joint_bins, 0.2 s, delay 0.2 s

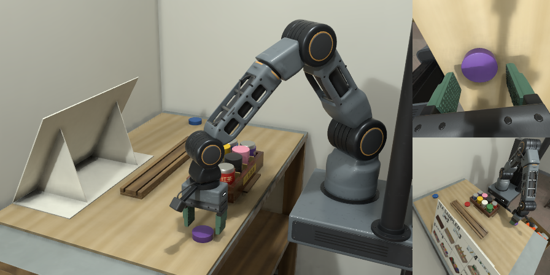R joints -50 29 107 1 44 140, 344 344 841, 0 1 -100, 100 -1 0, 70. Torso joints 422. Base. Camera -54 1205 1444, 39 -84 -38, -91 -41 0

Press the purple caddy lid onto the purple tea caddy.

128 129 128 128 127 128 171 128 128 128 128
